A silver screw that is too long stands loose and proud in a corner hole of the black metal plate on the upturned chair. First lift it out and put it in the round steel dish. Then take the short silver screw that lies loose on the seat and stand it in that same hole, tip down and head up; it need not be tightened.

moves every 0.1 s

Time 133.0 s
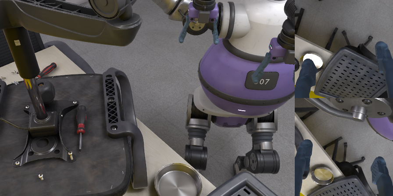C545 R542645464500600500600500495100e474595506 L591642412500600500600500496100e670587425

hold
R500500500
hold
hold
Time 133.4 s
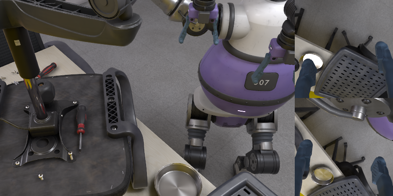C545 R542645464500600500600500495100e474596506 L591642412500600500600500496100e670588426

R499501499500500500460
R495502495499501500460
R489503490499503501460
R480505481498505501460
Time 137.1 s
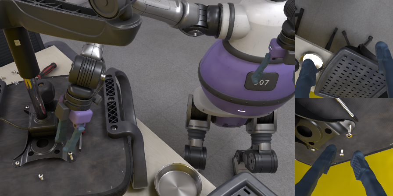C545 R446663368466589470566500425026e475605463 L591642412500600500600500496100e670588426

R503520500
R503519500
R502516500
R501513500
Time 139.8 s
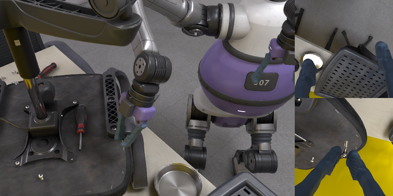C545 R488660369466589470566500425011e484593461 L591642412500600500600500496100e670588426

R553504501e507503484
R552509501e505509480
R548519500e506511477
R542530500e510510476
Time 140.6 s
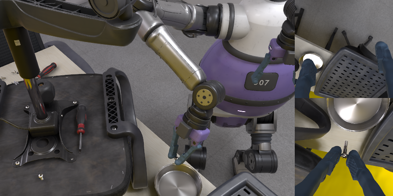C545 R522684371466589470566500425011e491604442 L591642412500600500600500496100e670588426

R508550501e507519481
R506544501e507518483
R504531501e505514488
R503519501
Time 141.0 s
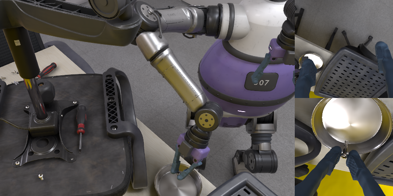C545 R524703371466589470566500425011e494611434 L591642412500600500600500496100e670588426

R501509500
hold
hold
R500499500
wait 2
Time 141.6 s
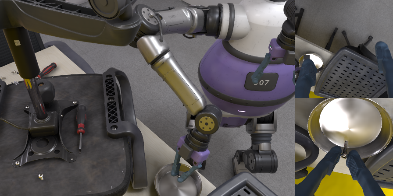C545 R525705371466589470566500425011e495612434 L591642412500600500600500496100e670588426

R500505500
R500510500
R500515500
R500518500
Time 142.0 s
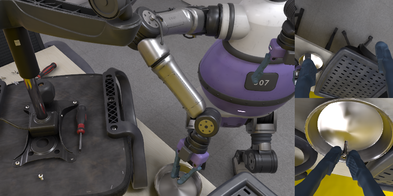C545 R525709371466589470566500425011e495614432 L591642412500600500600500496100e670588426

R500515500
R500510501
hold
R500501500500500500515
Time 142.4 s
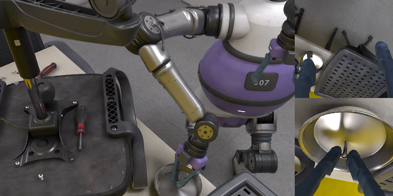C545 R525714371466589470566500425011e496616431 L591642412500600500600500496100e670588426

hold
hold
hold
hold
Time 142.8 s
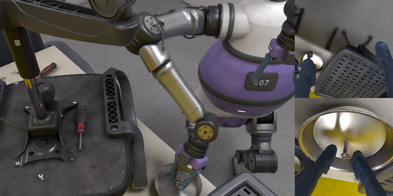C545 R525714371466589470566500425026e496616431 L591642412500600500600500496100e670588426

hold
hold
hold
hold
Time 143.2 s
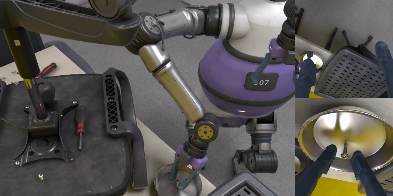C545 R525714371466589470566500425026e496616431 L591642412500600500600500496100e670588426

hold
hold
hold
hold
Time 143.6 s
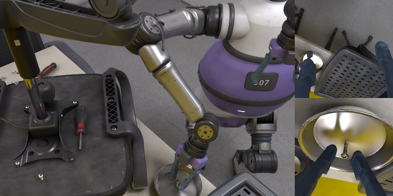C545 R525714371466589470566500425026e496616431 L591642412500600500600500496100e670588426

hold
hold
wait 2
R500493500
R500485500
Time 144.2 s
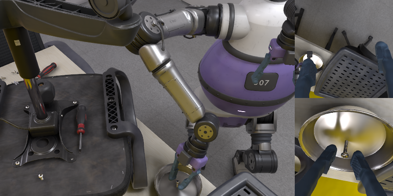C545 R525713371466589470566500425026e496616431 L591642412500600500600500496100e670588426

R499471500e494488510
R498460499e492483515
R495451498e492479518
R492448498e492479520
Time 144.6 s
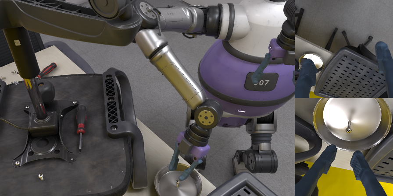C545 R524696371466589470566500425026e493608437 L591642412500600500600500496100e670588426

R491447498e493480520
R488448497e493483519
R480451495e491488519
R472457494
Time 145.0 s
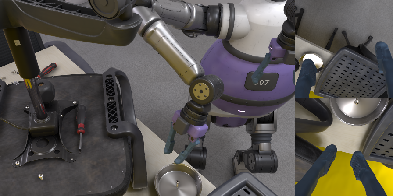C545 R518673369467589470567500425026e489601446 L591642412500600500600500496100e670588426

R462468492
R454478491
R449489491
R447496490e485513510
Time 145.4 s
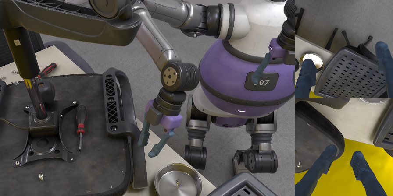C545 R502663366467589470566500425026e483602453 L591642412500600500600500496100e670588426

R446500490
R446502490
R447501490
R447501491
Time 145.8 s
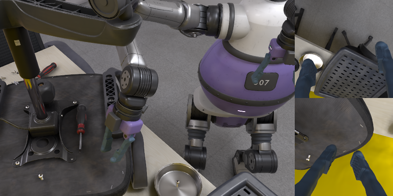C545 R475663360467590470566500425026e478607455 L591642412500600500600500496100e670588426

R447502490e496513496
R447501490e498514492
R447501490e501513488
R448501490
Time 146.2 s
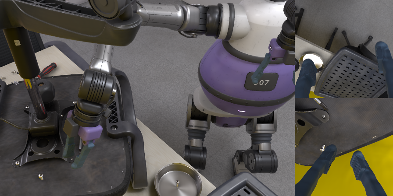C545 R451663356467590470566500425026e478613452 L591642412500600500600500496100e670588426

R451501491
R456501491
R470501493
R483500496
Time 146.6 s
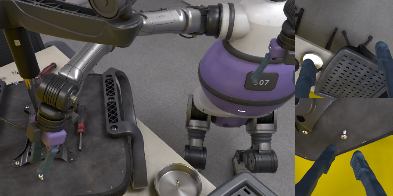C545 R433664352467589470566500425026e482619442 L591642412500600500600500496100e670588426

R492499497
R497500498
hold
hold
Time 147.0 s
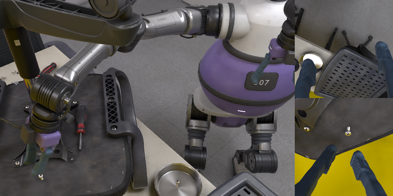C545 R431664351466589470567500425026e484620440 L591642412500600500600500496100e670588426

hold
R500504500
R500509500
R500516500
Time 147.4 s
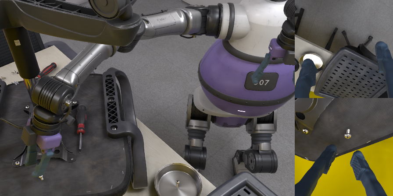C545 R431666351466589470567500425026e483621440 L591642412500600500600500496100e670588426

R501521499
R501520499
R501516500
R500512500
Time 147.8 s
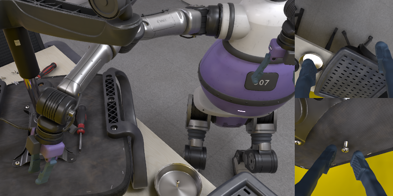C545 R431675351466589470566500425026e483622440 L591642412500600500600500496100e670588426

R500509500
hold
hold
hold
R500500500500500500474
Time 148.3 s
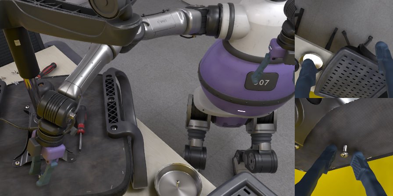C545 R431676351466589470566500425026e483622440 L591642412500600500600500496100e670588426

hold
hold
hold
hold
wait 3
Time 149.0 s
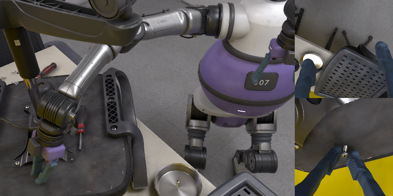C545 R431676351466589470566500425011e483622440 L591642412500600500600500496100e670588426

R500496500
R501492501
R506486505
R511484511
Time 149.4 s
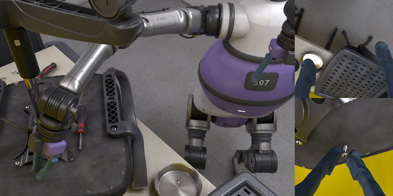C545 R433672352466589470566500425011e482619442 L591642412500600500600500496100e670588426

R520489519e489473529
R527497527
R528500527
R525501523
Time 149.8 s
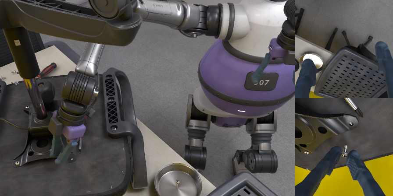C545 R442670362466589469567500425011e477609456 L591642412500600500600500496100e670588426

R518504517
R511508511
R505509505
R502508501
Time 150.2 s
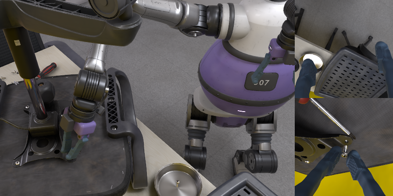C545 R447673368466589470566500425011e475607462 L591642412500600500600500496100e670588426

R500505500
hold
R500501500
hold
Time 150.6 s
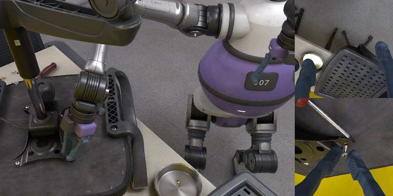C545 R447674368466589470566500425011e474607462 L591642412500600500600500496100e670588426

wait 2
R500501500
R500503500
R500504500
R499504500
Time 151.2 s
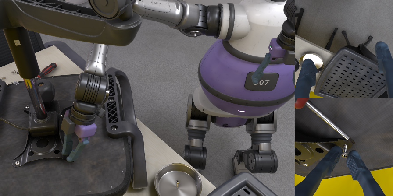C545 R448675368466589470566500425011e474608462 L591642412500600500600500496100e670588426

R499503500
R500503500
hold
hold
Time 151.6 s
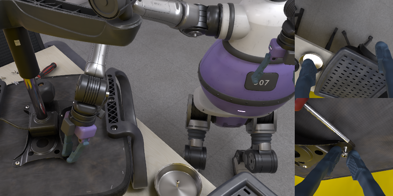C545 R447676368466589470566500425011e474608461 L591642412500600500600500496100e670588426

R500500500500500500510
R500500500500500500509
hold
hold
hold
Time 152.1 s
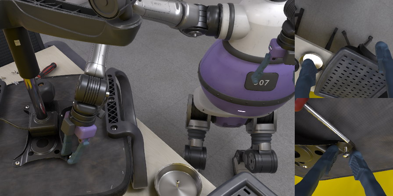C545 R447677368466589470566500425020e474608461 L591642412500600500600500496100e670588426

R500496500
R500490500
R502480501
R506473504500500500530
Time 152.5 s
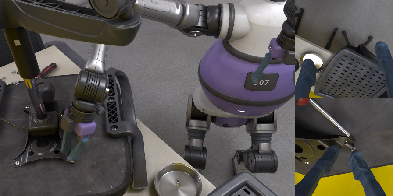C545 R448672368466589470566500425020e475606462 L591642412500600500600500496100e670588426

R515471512
R523475520
R525480521
R522485519
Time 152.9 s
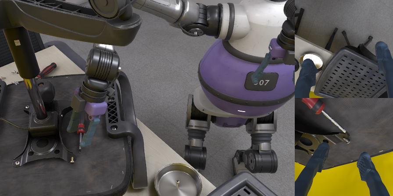C545 R456661375466589469566500425050e474601471 L591642412500600500600500496100e670588426

R515491513
R509495508
R505498504
hold
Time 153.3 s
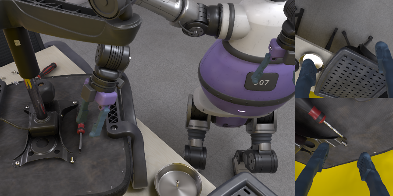C545 R461658379466589470566500425050e474600475 L591642412500600500600500496100e670588426

R500500500
hold
R500500500500500500472
R499501499500501499500
R498502497500503498500
